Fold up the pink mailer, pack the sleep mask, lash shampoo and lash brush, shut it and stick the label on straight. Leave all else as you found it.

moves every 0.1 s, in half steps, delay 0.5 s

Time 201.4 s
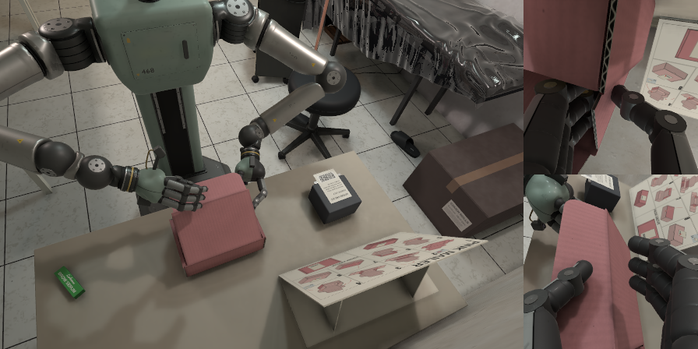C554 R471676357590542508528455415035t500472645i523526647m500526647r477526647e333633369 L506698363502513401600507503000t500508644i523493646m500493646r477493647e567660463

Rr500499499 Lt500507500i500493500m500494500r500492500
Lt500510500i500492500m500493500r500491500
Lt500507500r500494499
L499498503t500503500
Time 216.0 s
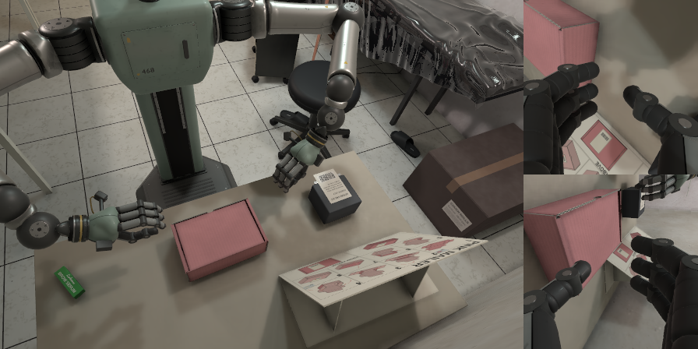C554 R448682336586541531535410526040t500471645i523528646m500528646r477527646e332629370 L537698385452571449560569540025t500522645i523480646m500479647r477479647e575630500

R528504484474476491500 L564510544478490527500
R526506482474476494500 L561510543476490526500
R526504485475480493500 L555508538478490525500
R519502489479484495500 L546506532483490521500
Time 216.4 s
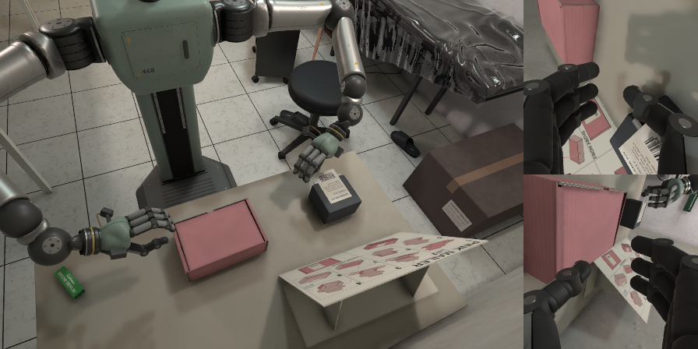C554 R455684331582543539519416551040t500471645i523528646m500528646r477527646e344627363 L554700397443547432537588530025t500522645i523480646m500479647r477479647e571635516

R513502491482486495500 L535502527485492517500
R510500490485488496500 L532500522486494515500
R515502490482486495500 L522500519489496512500
R521504488477482494500 L504498509
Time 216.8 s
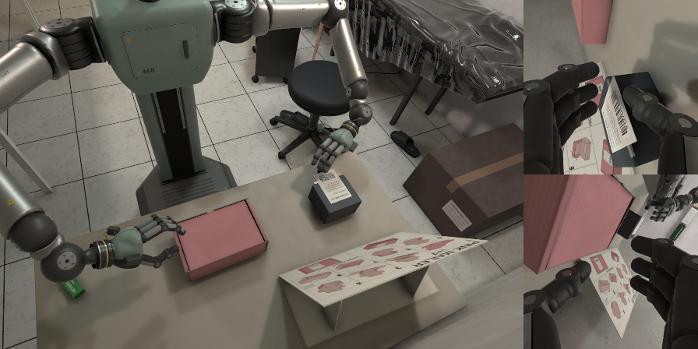C554 R461685328577546544506426567040t500471645i523528646m500528646r477527646e356625359 L567702405442526423520596518025t500522645i523480646m500479647r477479647e570636518

R524502486474478494500 L497494502
R524502486471476493500
R524504486471478493500
R526504485471478493500
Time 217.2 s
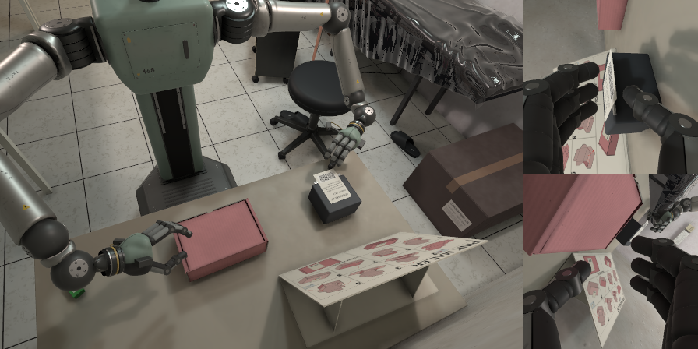C554 R465686326574549546495435576040t500471645i523528646m500528646r477527646e363623358 L575703411443512419507599509025t500522645i523480646m500479647r477479647e572640510

R524502486472476495500
R524502486471476493500
R518502490477482494500
R507500495
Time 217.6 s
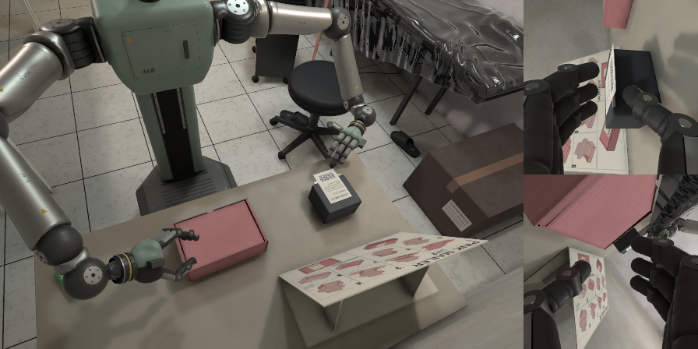C554 R471687322568555547476455586040t500471645i523528646m500528646r477527646e375621356 L576703411443509418505600508025t500522645i523480646m500479647r477479647e572641510

R499498498497498499500
hold
hold
hold
